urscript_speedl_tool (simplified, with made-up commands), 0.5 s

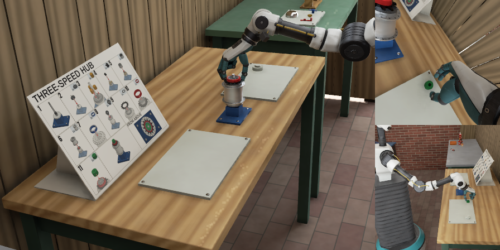R 124 686 1712, 0 100 0, -99 0 -11, 40, tips 14 20 124, 23 75 125, 6 74 125, -10 40 66, -21 39 60. Base. Camera 735, -3 45 89, 100 6 0

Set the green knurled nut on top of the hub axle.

speedl(in_tool([0.019, -0.001, 0.043, 0.00, 0.00, 0.00]), a=5)
rq_move(149)
set_thumb([0.000, 0.000, 0.000])
set_index([0.000, 0.000, 0.000])
set_middle([0.000, 0.000, 0.000])
set_ring([0.000, 0.000, 0.000])
set_little([0.000, 0.000, 0.000])
set_base([0.000, 0.000, 0.000])
